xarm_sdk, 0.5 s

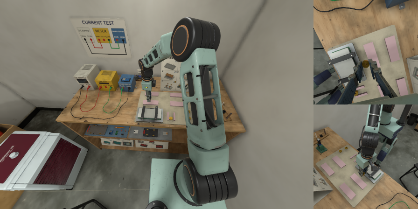R 529 219 103, 1 0 -100, 100 -10 1, 24. Base. Camera -4 138 690, 63 3 -78, 4 -100 0
arm.set_servo_cartesian([529.2, 218.9, 103.0, 179.4, 0.1, 84.5])
arm.set_gripper_position(148)
base.move(0.0, 0.0, 0.0)

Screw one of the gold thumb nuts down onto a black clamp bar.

arm.set_servo_cartesian([484.9, 258.6, 89.6, 179.4, 0.3, 96.2])
arm.set_gripper_position(92)
